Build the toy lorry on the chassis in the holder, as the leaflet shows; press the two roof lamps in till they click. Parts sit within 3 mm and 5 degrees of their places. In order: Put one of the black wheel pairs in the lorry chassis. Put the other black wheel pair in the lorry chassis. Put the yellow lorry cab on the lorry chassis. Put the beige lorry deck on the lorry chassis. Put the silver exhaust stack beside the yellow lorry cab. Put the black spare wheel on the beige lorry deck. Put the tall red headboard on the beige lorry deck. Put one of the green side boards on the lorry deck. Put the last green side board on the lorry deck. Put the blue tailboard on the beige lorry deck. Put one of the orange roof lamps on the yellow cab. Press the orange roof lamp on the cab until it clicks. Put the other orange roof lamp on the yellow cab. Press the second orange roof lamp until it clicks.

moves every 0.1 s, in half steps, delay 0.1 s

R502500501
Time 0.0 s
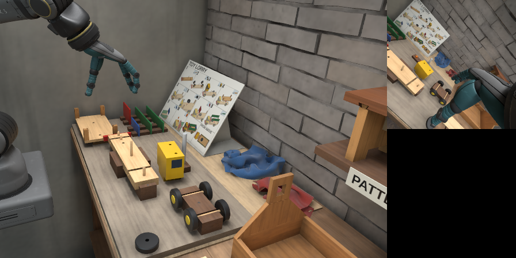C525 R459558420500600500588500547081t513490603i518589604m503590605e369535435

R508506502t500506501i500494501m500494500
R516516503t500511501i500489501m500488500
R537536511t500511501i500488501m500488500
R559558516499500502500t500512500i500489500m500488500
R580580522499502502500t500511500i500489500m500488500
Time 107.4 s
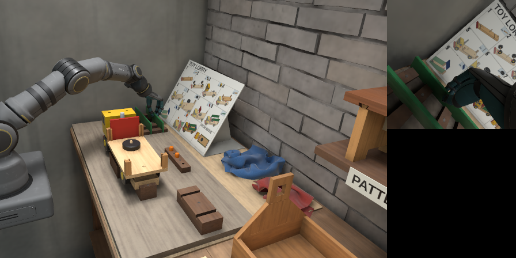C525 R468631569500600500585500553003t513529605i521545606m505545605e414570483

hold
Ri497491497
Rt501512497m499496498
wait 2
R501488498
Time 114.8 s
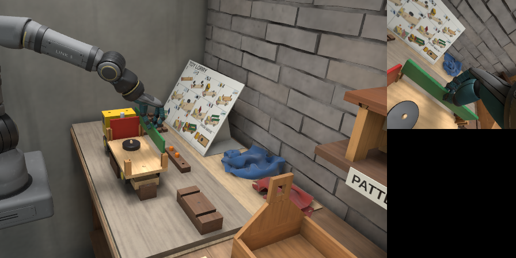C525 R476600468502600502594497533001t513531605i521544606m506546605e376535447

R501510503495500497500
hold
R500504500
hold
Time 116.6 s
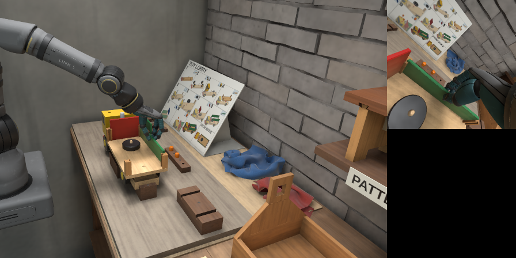C525 R476610469504600499594497534001t513531605i521544606m505547605e379535445

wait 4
Rt502506499i499496499m500497499
Rt500499500i500499500m500499500
R500498500i500501500m500501500
R500494500t500498500i499502500m500502500
R500482500t500498500i500503500m500502500
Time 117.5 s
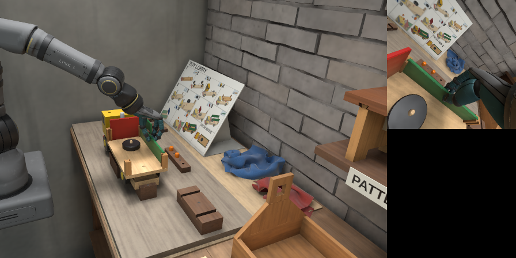C525 R476610468504600499594497534004t513530605i522546606m506548606e379535445

R501468503t500497500i500503500m500503500
R500454515t500493499i500510499m500508499e482500520
R496448533502498501500t500490500i500512499m500511500e478502523
R487448565505496503500t500492500i499510499m500508500e480502524
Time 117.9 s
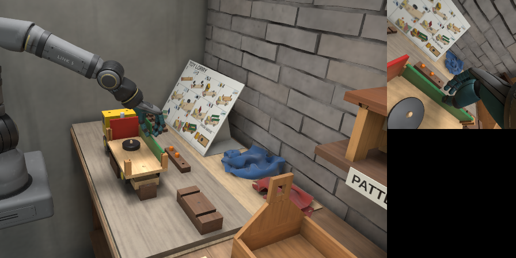C525 R475605470504600499594496534014t513526605i521552606m506553605e377535446

R481454593507492503500t500495500
R477460615509492504500
R476468628509492504500
R475482634509492504500
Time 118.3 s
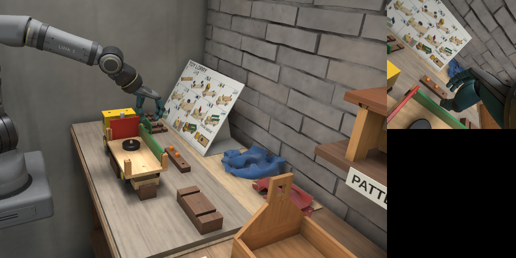C525 R472597486502600503593497537028t512519605i520560605m506559605e375535450

R474496636509490504500
R474506636509490504500
R474514636512490503500
R476524637512492503500
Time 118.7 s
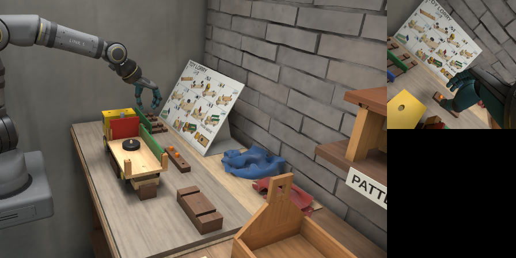C525 R467598508499600507591498542028t512519604i520560605m506559605e386535443

R477538635510492502500
R476550632509492504500
R476558628509492504500
R477562626509492504500
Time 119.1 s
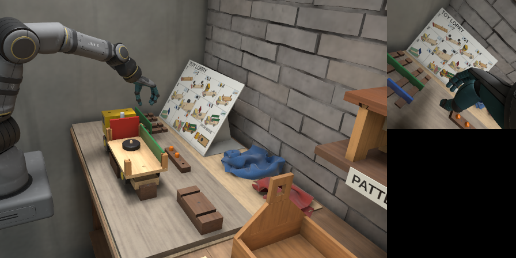C525 R464603527497599512589498546028t512519605i520560605m506559605e397539443

R476564623507492503500
R476564623507492503500
R477562621507492503500
R478560613507494503500
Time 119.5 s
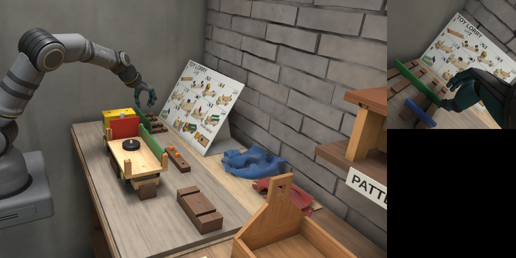C525 R459613547493599515587498550028t512519605i520560605m506559605e408546454

R482558600507494503500e536558570
R487550571
R494540541
R499526517
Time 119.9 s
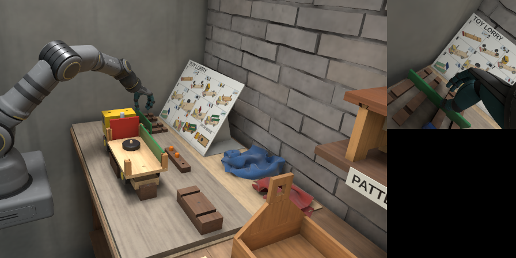C525 R456622562491598518585499552028t512519605i520560605m506559605e415555466

hold
hold
hold
hold
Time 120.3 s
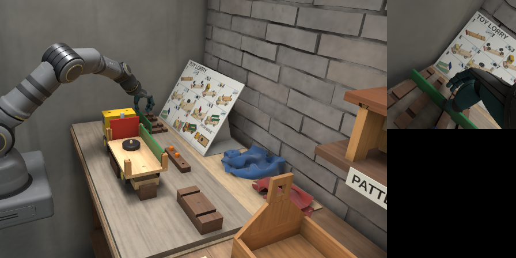C525 R456625564491598518585498552028t512519605i520560605m506559605e415557468

hold
hold
hold
hold
R501496498
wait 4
R501510498502498501500t500506500i500495500m500495500
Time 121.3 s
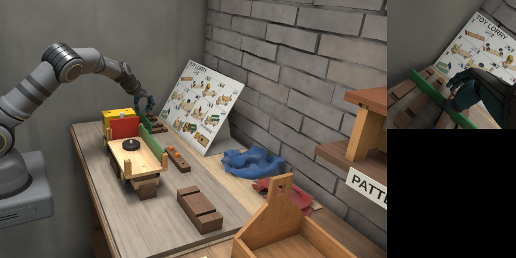C525 R456624564491598518585498552028t512519605i520560605m506559605e415556468

R501520498
R503530499i500495500m500495500
R501532498t500504500i500495500m500494500
R501528498t500504500i500495500m500494500
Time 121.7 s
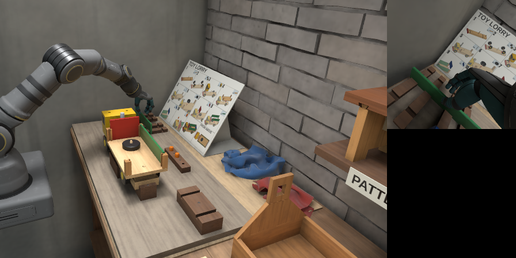C525 R456627564491598519585498553017t513525605i520555605m506554605e416557468

R501520498t500504500i500495500m500494500
R501512498t500505500i500495500m500494500
Rt500505500i500495500m500494500
Rt500505500i500494500m500494500
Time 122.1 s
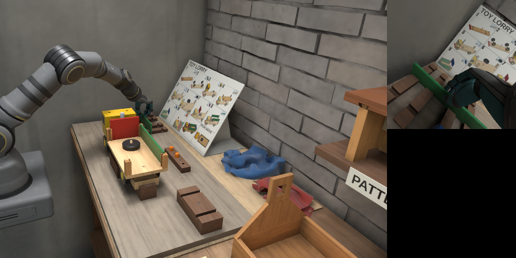C525 R456631564491598519585498553005t513530605i520548606m506546606e416558469

Rt500500499i500494500m500499500
Rt500504499i499498499m499498499
Rt501509497i498498498m499496497
Rt501513496i498497498m499495497
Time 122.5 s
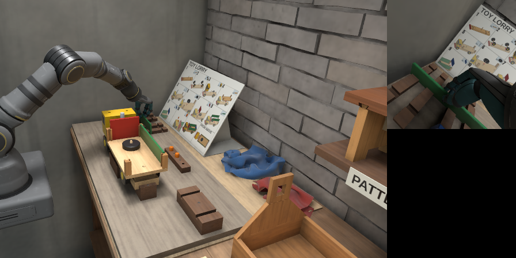C525 R456631563491598519585498553003t513529605i521545606m505545606e416558469

Ri499496498
Rt501510497
Ri499495498
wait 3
R500488500
R501474498
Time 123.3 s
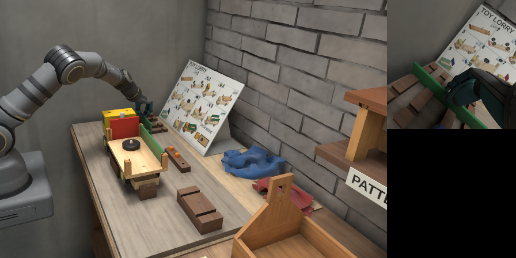C525 R456631563491598519585498553002t513531604i520546605m505545605e416558469

R501450494
R501434483
R500422458
R499420431
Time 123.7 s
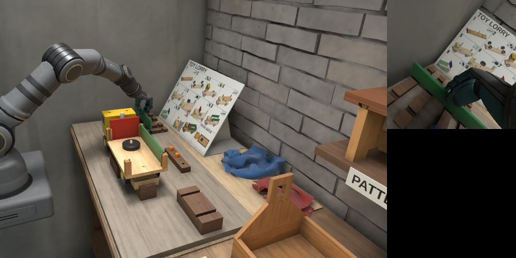C525 R456625563491598519585498553002t513531604i520546605m505545605e415556467

R498416404502500501500
R497416388t500510497e453438403
R497414379e441440400
R496414377e430446404
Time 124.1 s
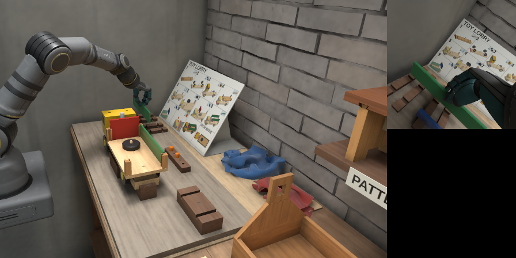C525 R456612551491597520585497553002t513531605i520546605m505545605e410547455

R495418383499500502500
R496424390
R497432397499500502500
R497438402e448488427
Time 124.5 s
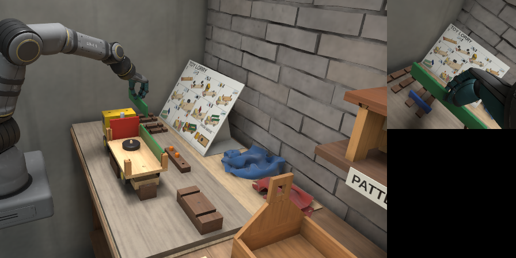C525 R455597530491597521585497552002t512531605i520546605m505545605e395538439

R498444400
R497452388501500503500
R497462373
R495474359
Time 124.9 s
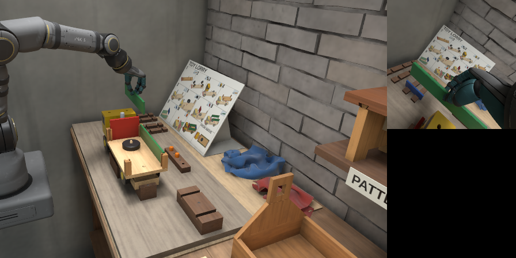C525 R455590516490597521585498552002t512531605i520546605m505545605e391538429

R495482350502500501500
R497490346
R497494346
R497502346
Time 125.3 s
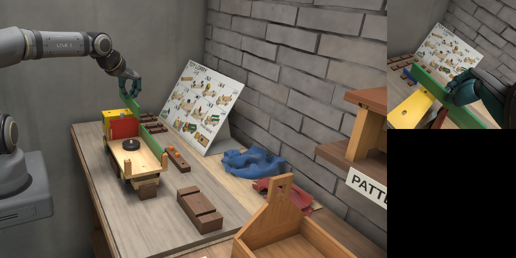C525 R454587494490597522585497552002t512531605i520546605m505545606e387545408

R495508350501500503500
R496514357
R497518373
R499528402
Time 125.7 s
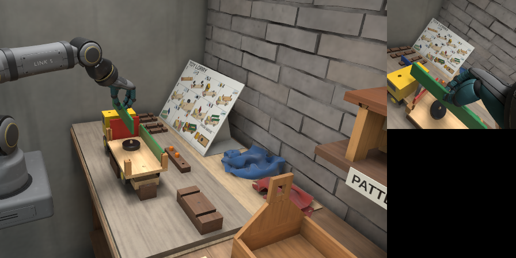C525 R453588468489597523585497552002t512531605i520546605m505545606e378558390

R500540434500500500500
R499544464
R500540485
R501528494
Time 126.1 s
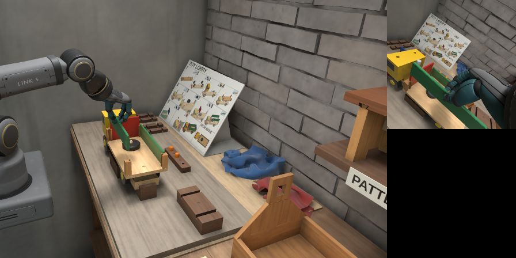C525 R453594457489597523585497552002t512531605i520546605m505545606e374564386

hold
R502506501
hold
Rt499510497m500495498
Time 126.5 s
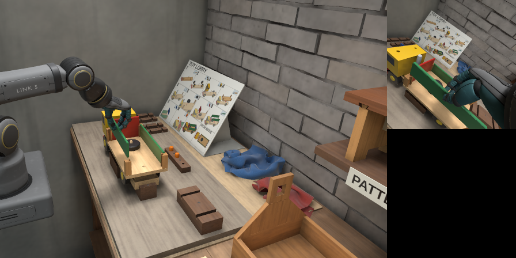C525 R453597457489597523585497552002t512531605i520546605m505545606e373564386

hold
hold
hold
hold
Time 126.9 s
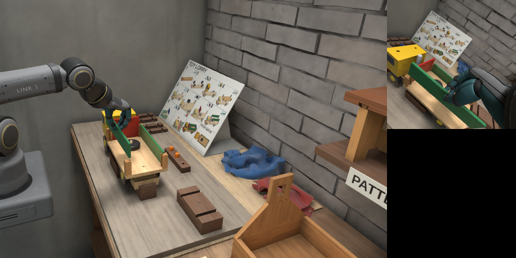C525 R453597457489597523585497552002t512531605i520546605m506545606e373564386

hold
hold
R502500501
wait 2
R501500503500502500500
R501502503497504501500
R500502504494508499500
R500502504492510498500
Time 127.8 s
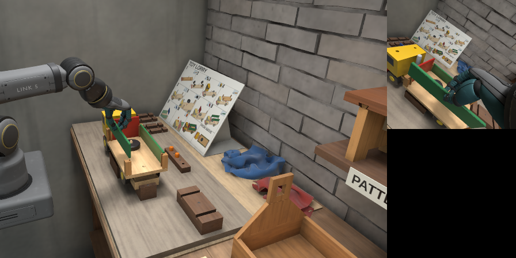C525 R453597457489597523586498551002t512531605i520546605m506545606e373564386

R500500504492510498500
R499500502494508499500t501510497m499494497
hold
hold
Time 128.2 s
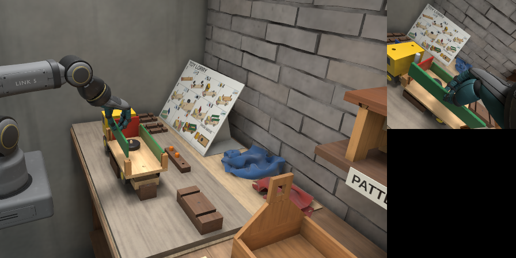C525 R452597457491598519588499547002t512531605i520546605m505545606e372561388

hold
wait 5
R502500501502498501500
R502502501
R502506501
